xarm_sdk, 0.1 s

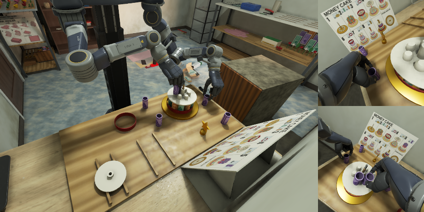R 463 139 166, -1 26 -97, 98 17 4, 12, tips 15 27 124, 15 64 125, 7 45 62, -10 43 56, -22 42 51. L 537 307 77, -1 -26 -96, -98 17 -4, 18, tips 15 -24 124, 15 -70 125, 7 -43 74, -10 -40 66, -21 -40 59. Base. Camera 946 -282 607, -60 40 -69, 52 85 5
right.set_servo_cartesian([463.0, 139.1, 165.5, 177.6, -14.9, 100.7])
right.set_gripper_position(109)
right.move_thumb(15.2, 27.5, 124.2)
right.move_index(15.5, 64.3, 125.0)
right.move_middle(6.8, 45.3, 62.5)
right.move_ring(-10.1, 43.4, 55.8)
right.move_little(-22.0, 42.2, 51.0)
left.set_servo_cartesian([537.4, 307.2, 76.6, -177.6, -15.1, -100.6])
left.set_gripper_position(162)
left.move_thumb(15.0, -23.6, 124.3)
left.move_index(15.3, -70.4, 125.4)
left.move_middle(6.5, -43.3, 74.3)
left.move_ring(-10.0, -40.4, 65.9)
left.move_little(-21.0, -39.5, 59.3)
base.move(0.0, 0.0, 0.0)

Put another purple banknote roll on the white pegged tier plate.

right.set_servo_cartesian([463.0, 139.1, 157.8, 177.5, -15.0, 100.7])
right.set_gripper_position(95)
right.move_thumb(15.2, 26.5, 124.2)
right.move_index(15.5, 65.3, 125.0)
right.move_middle(6.8, 45.3, 62.4)
right.move_ring(-10.2, 43.6, 55.6)
right.move_little(-21.7, 42.2, 51.1)
left.set_servo_cartesian([537.5, 307.1, 74.6, -177.6, -15.1, -100.6])
left.set_gripper_position(113)
left.move_thumb(15.0, -27.6, 124.3)
left.move_index(15.3, -65.4, 125.4)
left.move_middle(6.5, -43.3, 74.4)
left.move_ring(-10.0, -40.8, 65.9)
left.move_little(-21.5, -39.5, 58.6)
base.move(-0.3, 0.2, 0.0)
